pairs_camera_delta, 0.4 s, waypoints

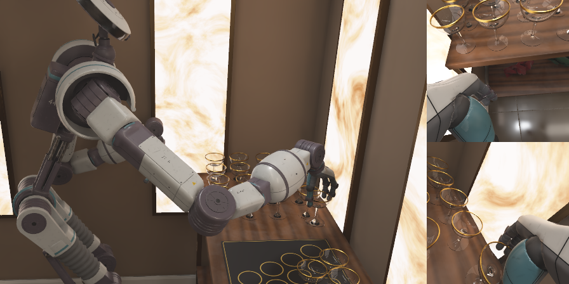R 389 210 1799, -3 92 38, 76 -22 61, 72, tips 21 13 153, 30 107 155, 5 105 155. L -230 186 2136, -34 94 -4, -79 -31 -53, 119, tips 21 14 152, 30 -130 154, 6 -130 154. Base. Camera 1732, 4 -93 -38

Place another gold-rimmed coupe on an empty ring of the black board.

R: position x=-50 y=+21 z=-137 rotation rx=+0.1 ry=-0.1 rz=+0.3 grip=-15 thumb thumb_x=+1 thumb_y=+11 thumb_z=+0 index index_x=+0 index_y=-9 index_z=+0 middle middle_x=+0 middle_y=-3 middle_z=+0 | L: position x=+0 y=+0 z=+0 rotation rx=+0.1 ry=+0.0 rz=+0.0 index index_x=+0 index_y=+0 index_z=+0 middle middle_x=+0 middle_y=+0 middle_z=+0
